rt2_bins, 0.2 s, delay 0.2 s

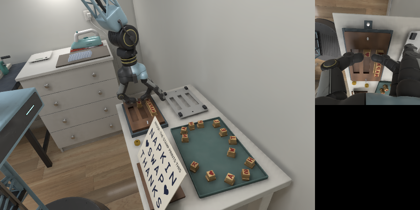R 512 309 52, 2 3 -100, 98 22 2, 19, tips 0 -23 158, 30 108 171, 0 20 160, -30 101 173. Base. Camera 583 -400 502, 1 82 -57, 99 -9 -12

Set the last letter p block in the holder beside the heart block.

0 139 120 132 128 127 164 224 128 128 128 128 130 126 128 128 128 128 132 125 128 128 128
